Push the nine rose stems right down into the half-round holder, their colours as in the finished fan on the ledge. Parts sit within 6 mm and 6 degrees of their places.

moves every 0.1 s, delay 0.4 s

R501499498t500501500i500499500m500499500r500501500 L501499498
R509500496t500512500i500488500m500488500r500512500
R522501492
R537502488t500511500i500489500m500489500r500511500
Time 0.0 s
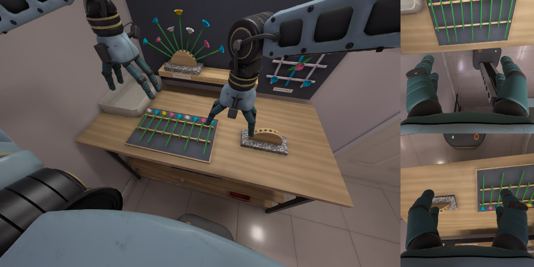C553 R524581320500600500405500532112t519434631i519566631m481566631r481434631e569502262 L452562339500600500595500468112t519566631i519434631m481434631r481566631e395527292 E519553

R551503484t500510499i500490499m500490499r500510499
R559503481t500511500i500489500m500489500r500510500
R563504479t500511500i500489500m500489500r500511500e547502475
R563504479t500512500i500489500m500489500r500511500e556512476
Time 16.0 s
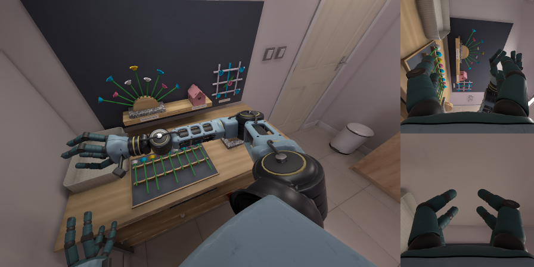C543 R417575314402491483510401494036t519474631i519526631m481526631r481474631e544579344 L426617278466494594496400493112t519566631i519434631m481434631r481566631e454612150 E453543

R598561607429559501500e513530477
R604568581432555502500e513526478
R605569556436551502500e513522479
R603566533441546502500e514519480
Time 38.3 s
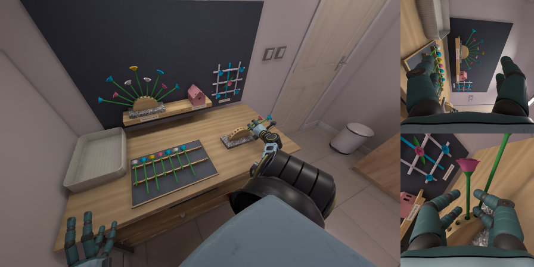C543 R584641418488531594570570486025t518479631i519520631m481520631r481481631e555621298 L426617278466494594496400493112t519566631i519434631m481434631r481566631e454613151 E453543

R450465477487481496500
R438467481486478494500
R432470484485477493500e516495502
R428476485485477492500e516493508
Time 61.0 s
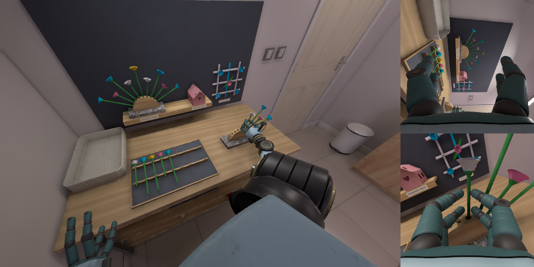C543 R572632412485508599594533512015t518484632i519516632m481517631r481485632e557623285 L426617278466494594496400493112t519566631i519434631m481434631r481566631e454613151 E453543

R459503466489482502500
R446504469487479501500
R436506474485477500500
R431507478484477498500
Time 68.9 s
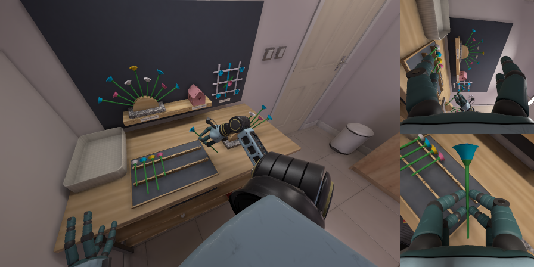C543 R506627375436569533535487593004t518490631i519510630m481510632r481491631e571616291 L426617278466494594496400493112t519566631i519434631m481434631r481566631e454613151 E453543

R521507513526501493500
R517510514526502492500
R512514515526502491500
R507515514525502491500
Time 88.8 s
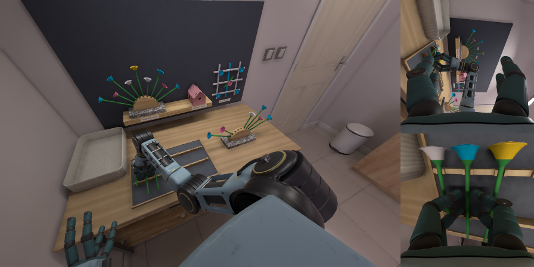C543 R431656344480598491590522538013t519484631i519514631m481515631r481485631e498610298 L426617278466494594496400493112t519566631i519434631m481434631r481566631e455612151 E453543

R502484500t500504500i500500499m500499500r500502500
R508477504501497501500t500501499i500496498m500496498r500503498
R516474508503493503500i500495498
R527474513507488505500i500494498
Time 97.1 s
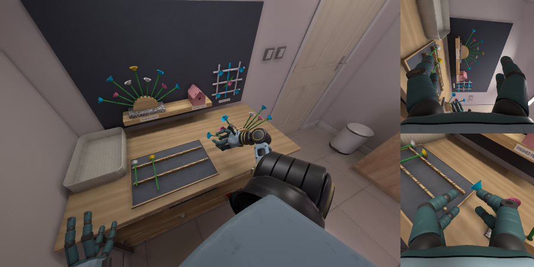C543 R522631376427554543542486590031t519476631i519523631m481523631r481477631e559623279 L426617278466494594496400493112t519566631i519434631m481434631r481566631e454613151 E453543

R438506482481498487500
R437506482482500487500
R436506482483502486500
R435506481484504485500
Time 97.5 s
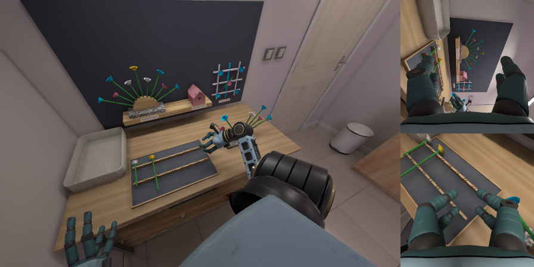C543 R504634370431568523534504594031t519476631i519523631m481523631r481477631e557623287 L426617278466494594496400493112t519566631i519434631m481434631r481566631e454613151 E453543

R433506481485506485500
R432506480486509485500
R431506480486511485500
R431506480487514485500
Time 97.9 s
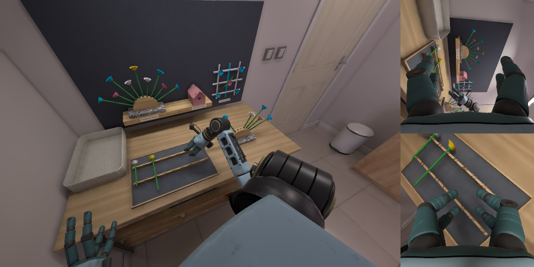C543 R486637364441580507534517592031t519476631i519523631m481523631r481477631e549623297 L426617278466494594496400493112t519566631i519434631m481434631r481566631e454613151 E453543

R432505480488516486500
R433505479489518486500
R436506480490520488500
R439506480491521489500
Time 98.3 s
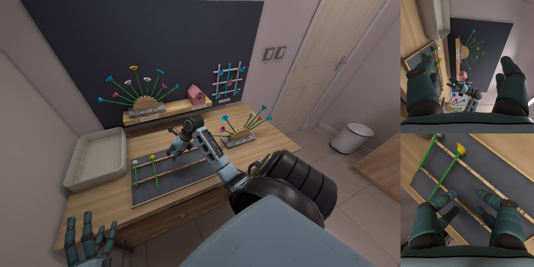C543 R466639358455589497545525586031t519476631i519523631m481523631r481477631e535621305 L426617278466494594496400493112t519566631i519434631m481434631r481566631e454613151 E453543

R444507482492521490500
R448508483493522491500
R452510484494522493500
R457512484495521494500
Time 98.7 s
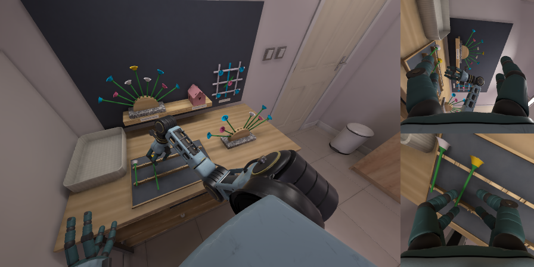C543 R446642352468595492563527573031t519476631i519523631m481523631r481477631e516616308 L426617278466494594496400493112t519566631i519434631m481434631r481566631e455612151 E453543

R467512487497518496500
R478512490498513497500
R488508494499508499500
R495505497
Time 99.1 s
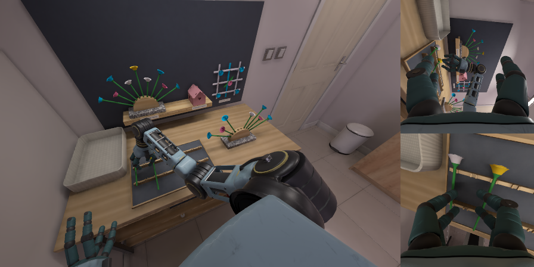C543 R429644348477597491580524554031t519476631i519523631m481523631r481477631e502608308 L426617278466494594496400493112t519566631i519434631m481434631r481566631e455612151 E453543

hold
hold
hold
hold
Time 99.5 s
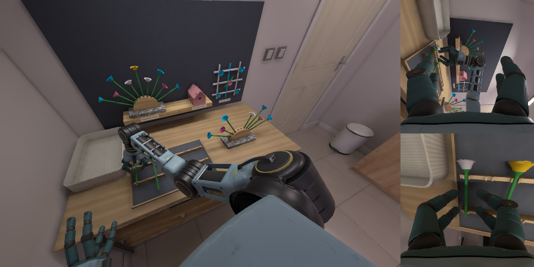C543 R421648344480598491589522540031t519476631i519523631m481523631r481477631e495603306 L426617278466494594496400493112t519566631i519434631m481434631r481566631e455612151 E453543

hold
hold
hold
R502499501
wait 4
R500509499t500504501i500495500m500495500r500505500
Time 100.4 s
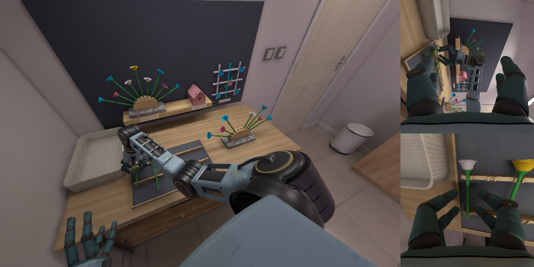C543 R420648344480598491590522539031t519476631i519523631m481523631r481477631e494603306 L426617278466494594496400493112t519566631i519434631m481434631r481566631e455612151 E453543

R498517498
R497523497t500504500i500495500m500495500r500505500
R497522497t500506500i500495500m500495500r500505500
R498517498t500506500i500495500m500495500r500505500
Rt500505500i500495500m500495500r500505500
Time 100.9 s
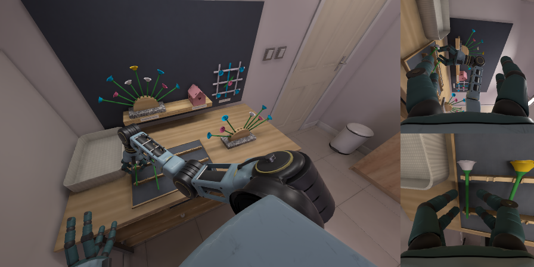C543 R420649344480598491590522539029t519477631i519523631m481523631r481477631e494603306 L426617278466494594496400493112t519566631i519434631m481434631r481566631e455612151 E453543

R500505499t500506500i500495500m500495500r500505500
Rt500506500i500495500m500495500r500505500
Rt500506500i500495500m500495500r500505500
R501498500t500506500i500495500m500495500r500505500
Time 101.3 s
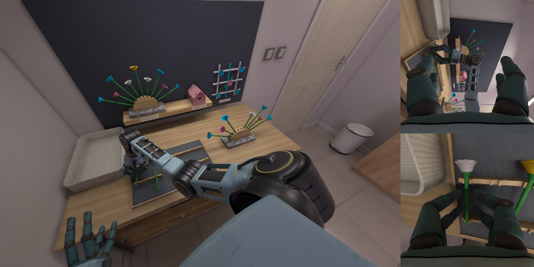C543 R419655344480598491590522539016t519484631i519516631m481516631r481484631e494603306 L426617278466494594496400493112t519566631i519434631m481434631r481566631e455612151 E453543

R501492500t500500499i500499500m500499500r500505500
R502484500t500503498i500496498m500496498r500503498
R506477502500499501500
R510473504501497502500r500502498
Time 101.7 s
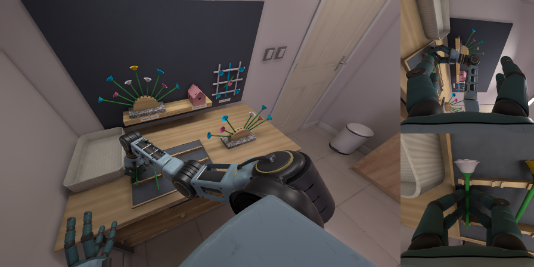C543 R419657344480598491590522539005t519490632i519511631m481511631r481489631e494603306 L426617278466494594496400493112t519566631i519434631m481434631r481566631e455612151 E453543

R517473507502494505500
R523474510503490507500
R529475512504487509500
R535477515505486511500
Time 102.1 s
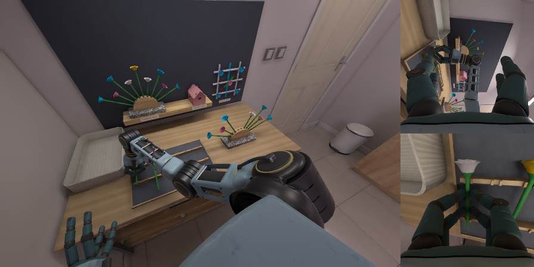C543 R419653344479597491589522539003t519491631i519511631m481510631r481490631e494603306 L426617278466494594496400493112t519566631i519434631m481434631r481566631e455612151 E453543

R541478516505485512500
R547479518506484513500
R553479520507484515500e546521505
R559480521508483516500
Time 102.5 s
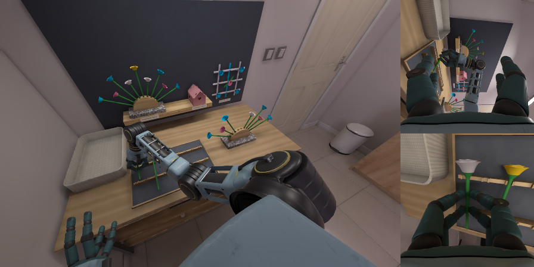C543 R424645347474596492585527546003t519491631i519510631m481510631r481490631e499607306 L426617278466494594496400492112t519566631i519434631m481434631r481566631e455612151 E453543

R565480523509484518500
R570481523510485519500
R573481523511487519500
R574482522511489519500
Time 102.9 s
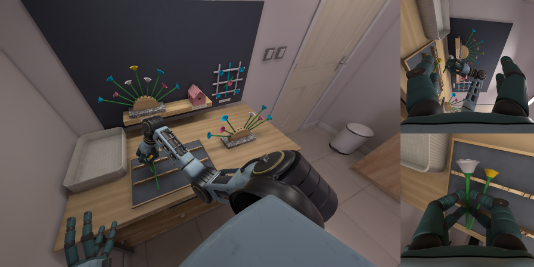C543 R437639352462592493572534561003t519491631i519510631m481510631r481490631e510614306 L426617278466494594496400493112t519566631i519434631m481434631r481566631e454612151 E453543

R574483521511491518500
R574484520512492518500
R574486519512494517500
R574486518513496516500
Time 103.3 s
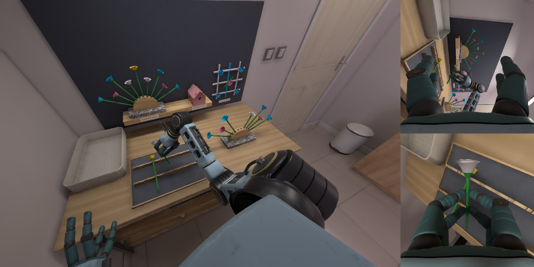C543 R456633359446584495554540574003t519491631i519510631m481510631r481490631e526620306 L426617278466494594496400493112t519566631i519434631m481434631r481566631e454612151 E453543

R574487517513499516500e538501486
R575487517513501515500e540498486
R575487516514502515500
R576487516515504514500
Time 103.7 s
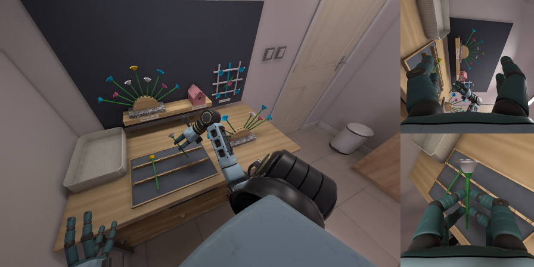C543 R478628365431573498539539583003t519491631i519510631m481510631r481490631e540622302 L426617278466494594496400493112t519566631i519434631m481434631r481566631e454612151 E453543

R576488516516505513500
R576488516517507512500
R575489516518508511500
R575490516519510510500
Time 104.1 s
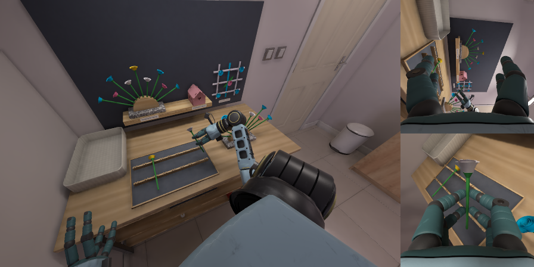C543 R499624371420560507533533588003t519491631i519510631m481510631r481490631e551622298 L426617278466494594496400493112t519566631i519434631m481434631r481566631e454613151 E453543

R575490516520511508500
R574491517521513507500
R572492520522514505500
R567494524522515504500
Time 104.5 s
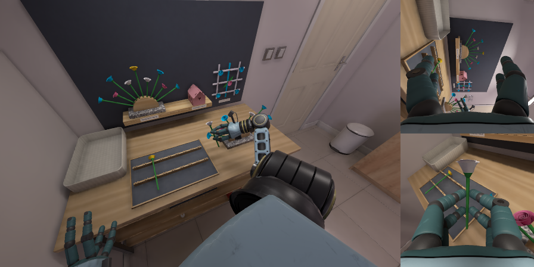C543 R522620376414547521534522591003t519491631i519510631m481510631r481490631e557622295 L426617278466494594496400493112t519566631i519434631m481434631r481566631e454613151 E453543

R557497532522515503500
R544502540522516501500
R521507545522516500500
R500512547521515499500
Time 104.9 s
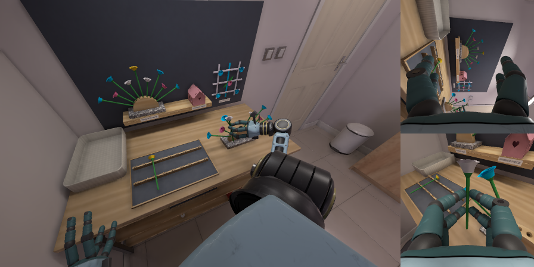C543 R544617382414533539543506590002t519491631i519510631m481510631r481490631e560621294 L426617278466494594496400493112t519566631i519434631m481434631r481566631e454613151 E453543

R487512540516512498500
R482510530511508498500
R486507518505505499500
hold
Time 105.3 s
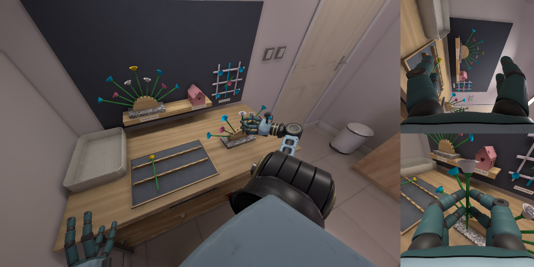C543 R559616393421520558556487582002t519491631i519510631m481510631r481490631e561619299 L426617278466494594496400493112t519566631i519434631m481434631r481566631e453612151 E453543

hold
R498500500
hold
hold
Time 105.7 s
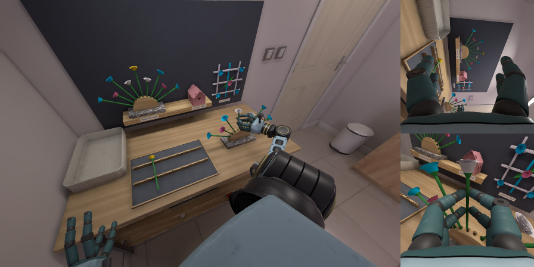C543 R556619404427512567564475573002t519491631i519510631m481510631r481490631e555620302 L426617278466494594496400493112t519566631i519434631m481434631r481566631e454612151 E453543

hold
hold
hold
hold
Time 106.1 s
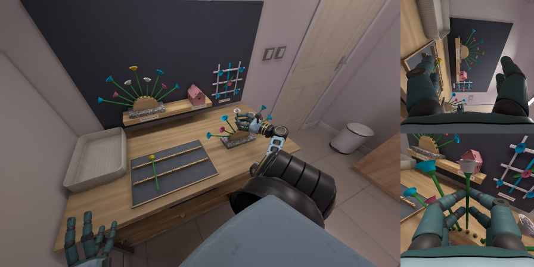C543 R555620405428512568564475572002t519491631i519510631m481510631r481490631e554620302 L426617278466494594496400493112t519566631i519434631m481434631r481566631e454613151 E453543

R499499498
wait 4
R501504499502500500500
R502509500504499500500
R503514500
R504517501
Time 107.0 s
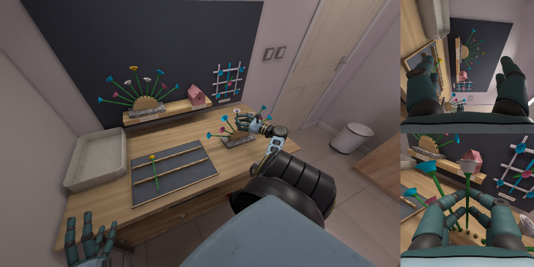C543 R554620405428512568565475572002t519491631i519510631m481510631r481490631e554620302 L426617278466494594496400493112t519566631i519434631m481434631r481566631e454613151 E453543

R505521501501500498500
R505523501501500498500
R505524501501500497500
R504522500502500496500
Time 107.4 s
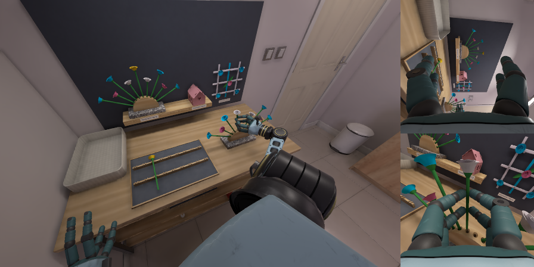C543 R555622405427509568564473572002t519491631i519510631m481510631r481490631e554620303 L426617278466494594496400493112t519566631i519434631m481434631r481566631e454613151 E453543

R503515500
hold
hold
hold
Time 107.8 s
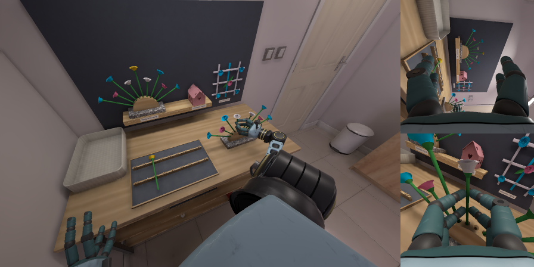C543 R556629406427510568563471572002t519491631i519510631m481510631r481490631e555619304 L426617278466494594496400493112t519566631i519434631m481434631r481566631e454613151 E453543

hold
hold
R499499499t500501500i500498499m500499500r500501500
R499498499t499500500i500501500m500501500r500501500
Rt500498500i500502500m500502500r500498500
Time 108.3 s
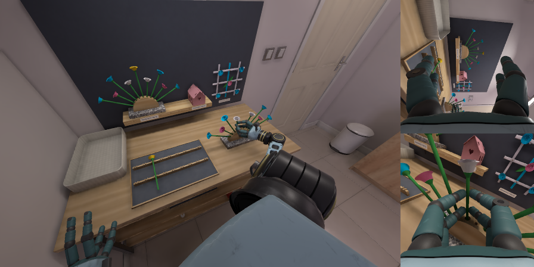C543 R557632406428511568563469571002t519492631i519510631m481510631r481490631e556619304 L426617278466494594496400493112t519566631i519434631m481434631r481566631e454613151 E453543

Rt500496500i500504500m500504500r500495500
R500498499t500488500i500510500m500510500r500489500
R500498498t500487500i500511500m500512500r500488500
R504498494
R508498487498500501500
R512499472493499503500
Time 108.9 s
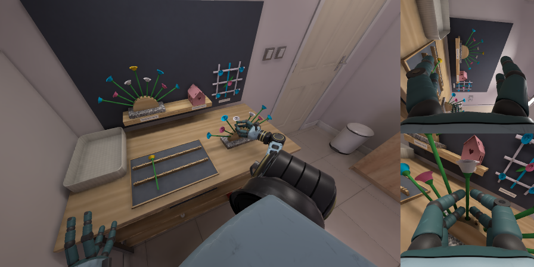C543 R557632406428511568563469571008t518488631i519513631m481512631r481488631e555619304 L426617278466494594496400493112t519566631i519434631m481434631r481566631e454613151 E453543

R511501458487498506500
R497505450482496507500
R480508449480495507500
R462510453478495506500e480513462
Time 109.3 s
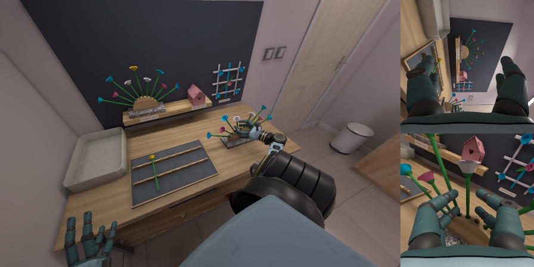C543 R558632404428511568563470572030t518477631i519523631m481523631r481477631e556619303 L426617278466494594496400493112t519566631i519434631m481434631r481566631e454613151 E453543

R448511457477495505500
R439511463477495503500
R433510467477494501500
R431509471477494499500
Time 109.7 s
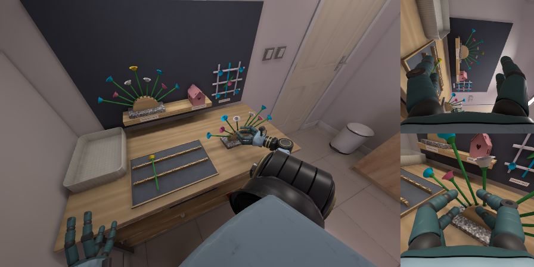C543 R557634390425518563562487577030t518477631i519523631m481523631r481477631e556622294 L425617278466494594496400493112t519566631i519434631m481434631r481566631e454613151 E453543

R430508474477495497500
R430506476478496496500
R430505478479496494500
R431504480480497493500e477501492
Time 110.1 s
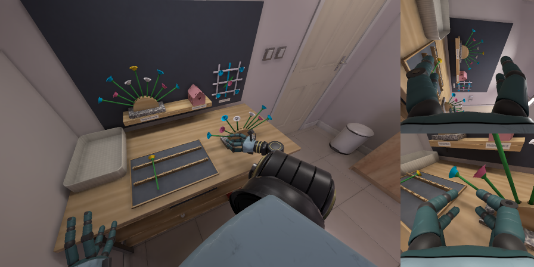C543 R540637379422531554558507581030t518477631i519523631m481524631r481477631e548625283 L426617278466494594496400493112t519566631i519434631m481434631r481566631e454613151 E453543

R433503482480497491500e477500497
R436502483481498490500e476500501
R439501485482499489500
R442501485483500489500
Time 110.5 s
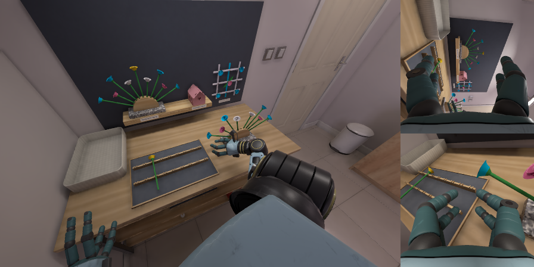C543 R519640372421546542556523580030t518477631i519523631m481524631r481477631e542626277 L426617278466494594496400493112t519566631i519434631m481434631r481566631e454613151 E453543

R443500487484501488500
R444500487484502488500
R444500488484502487500
R443500488484503486500
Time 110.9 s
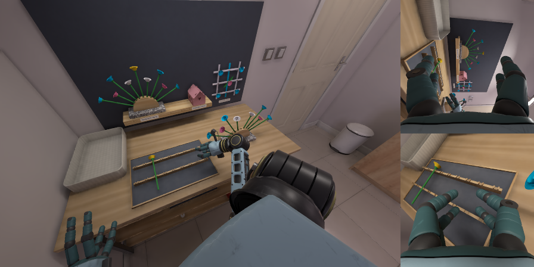C543 R499642366426561530557533575030t518477631i519523631m481524631r481477631e535626276 L426617278466494594496400493112t519566631i519434631m481434631r481566631e454613151 E453543

R443500488484504485500
R441499488484505483500e474492527
R441500487484506482500e472489530
R442501488484507481500e468485531
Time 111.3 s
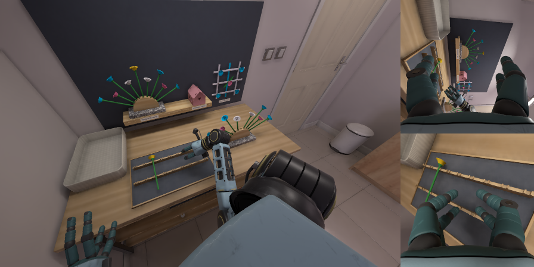C543 R483642362436574519563537568030t518477631i519523631m481524631r481477631e528626279 L426617278466494594496400493112t519566631i519434631m481434631r481566631e454613151 E453543

R445502489485508482500e462481528
R449502490486508483500
R453503490488508484500
R459505491489507485500
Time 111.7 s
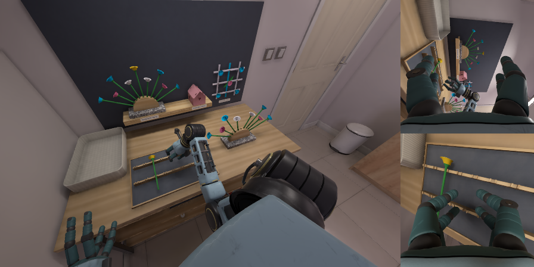C543 R465643359451587508573536558030t518477631i519523631m481524631r481477631e519623287 L426617278466494594496400493112t519566631i519434631m481434631r481566631e454613151 E453543

R465508492491507487500
R475509494493506490500
R484509496495505493500
R492506498497503496500
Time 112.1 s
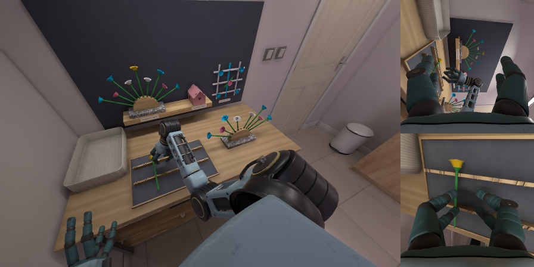C543 R450645355468595498584530546030t518477631i519523631m481524631r481477631e508617295 L426617278466494594496400493112t519566631i519434631m481434631r481566631e454612151 E453543

hold
R500501499
hold
hold
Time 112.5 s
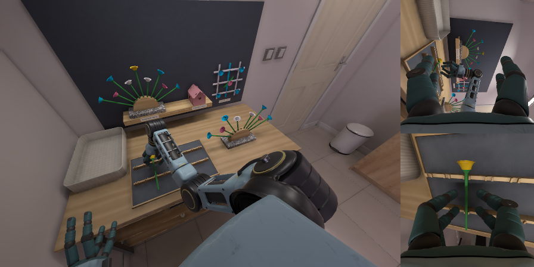C543 R442648354478597492589523539030t518477631i519523631m481524631r481477631e500611299 L426617278466494594496400493112t519566631i519434631m481434631r481566631e455612151 E453543

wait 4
R501500500
hold
hold
hold
R502509493t500505500i500495500m500495500r500504500
R502517487
R501523485t500505500i500495500m500495500r500504500
R500522487t500505500i500495500m500495500r500504500
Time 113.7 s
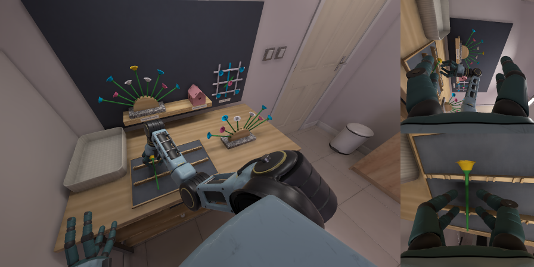C543 R441648354479597491590523538030t518477631i519523631m481524631r481477631e499610300 L426617278466494594496400493112t519566631i519434631m481434631r481566631e454612151 E453543

R500517492t500505500i500495500m500495500r500504500
R500511496t500505500i500495500m500495500r500504500
Rt500505500i500495500m500495500r500504500
Rt500505500i500495500m500495500r500504500
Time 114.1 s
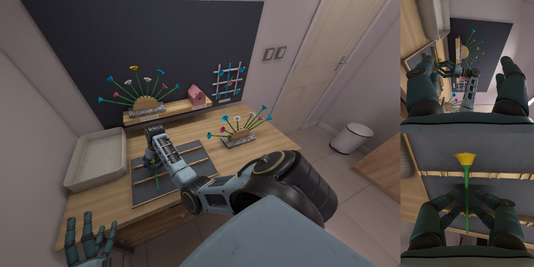C543 R442653350479597491590523538020t518482631i519518631m481519631r481481631e500612297 L426617278466494594496400493112t519566631i519434631m481434631r481566631e454612151 E453543

Rt500505500i500495500m500495500r500504500
R501498499t500505500i500495500m500495500r500504500
R501492500t500499500i500499500m500495500r500504500
R502484500t500499500m500501500r500504501
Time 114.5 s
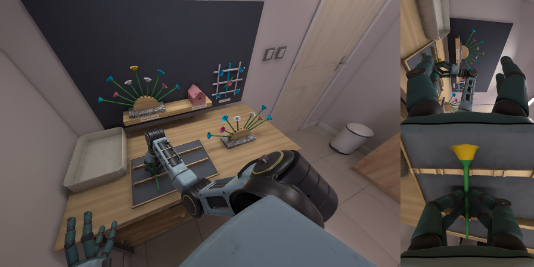C543 R441657349479597491590523538009t518488631i519513631m481513631r481485631e501613296 L426617278466494594496400493112t519566631i519434631m481434631r481566631e454612151 E453543

R508478503502499501500t500503499i500497499m500498499r500501500
R516475505503497503500t500505498i500495498m500496498r500502498
R525476508506496506500r500501498
R532478510509494508500t500504499i500495498r500502499
